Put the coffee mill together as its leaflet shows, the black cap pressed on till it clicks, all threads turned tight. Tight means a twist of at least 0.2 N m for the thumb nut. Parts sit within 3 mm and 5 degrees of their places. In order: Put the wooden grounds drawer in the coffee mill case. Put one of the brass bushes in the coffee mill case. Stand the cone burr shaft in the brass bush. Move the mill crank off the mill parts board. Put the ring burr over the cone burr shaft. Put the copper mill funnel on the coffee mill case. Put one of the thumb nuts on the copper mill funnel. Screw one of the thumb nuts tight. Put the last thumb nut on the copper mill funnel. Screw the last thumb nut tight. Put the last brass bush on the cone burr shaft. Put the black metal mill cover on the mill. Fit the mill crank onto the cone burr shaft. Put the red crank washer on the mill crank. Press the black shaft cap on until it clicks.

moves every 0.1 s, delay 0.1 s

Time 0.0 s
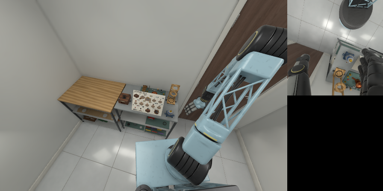C550 R632708378500600499400500491152t500408676i530590678m500590678r470590678e605535334

hold
B500500503
B501500510
B503500520
R499500501 B505500530
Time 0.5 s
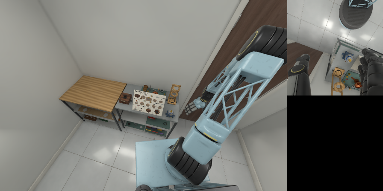C550 R632708378500600499400500491152t500408676i530590678m500590678r470590678e606535334

B506500540
R498500501 B507500549
B508500556
B509501563
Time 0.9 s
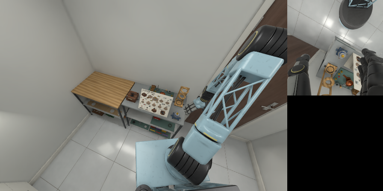C550 R632708378500600499400500491152t500408676i530590678m500590678r470590678e607535333

B510501568
B511501572
B511501575
B511501577
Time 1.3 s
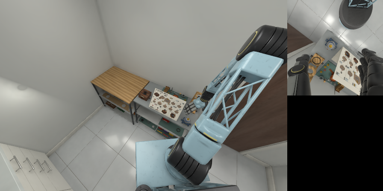C550 R632708378500600499400500491152t500408676i530590678m500590678r470590678e607535332

R499500500 B512501576
B512501574
B511501572
B509501568
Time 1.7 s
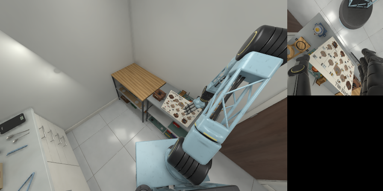C550 R632708378500600499400500491152t500408676i530590678m500590678r470590678e607535332

R500499499 B509501562
B508501555
R501500500 B507500548
B506500539
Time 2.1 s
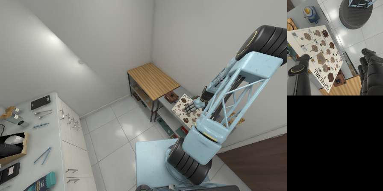C550 R632708378500600499400500491152t500408676i530590678m500590678r470590678e606535333

B505500530
B503500521
R501500499 B501500511
B505500503
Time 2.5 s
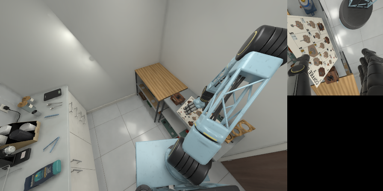C550 R632708378500600499400500491152t500408676i530590678m500590678r470590678e605535334

B516500499
B529500499
B542500499
B552500499
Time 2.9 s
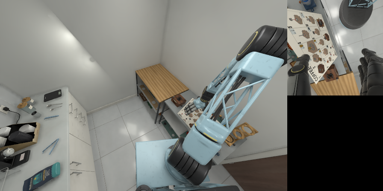C550 R632708378500600500400500491152t500408676i530590678m500590678r470590678e605535332

B558500499
B561500500
B561500500
R500500500 B556500500
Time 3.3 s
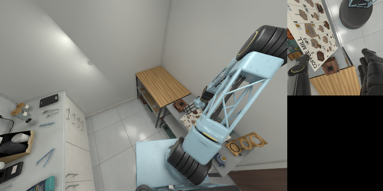C550 R632708378500600499400500491152t500408676i530590678m500590678r470590678e606535331

B548500500
B537500500
B524500500
B510500499
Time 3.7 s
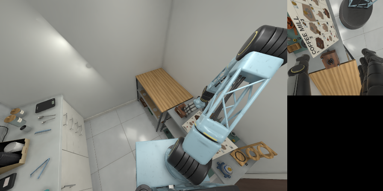C550 R632708378500600499400500491152t500408676i530590678m500590678r470590678e605535332

B503500494
B502500484
B505500471
R501501501 B507500460
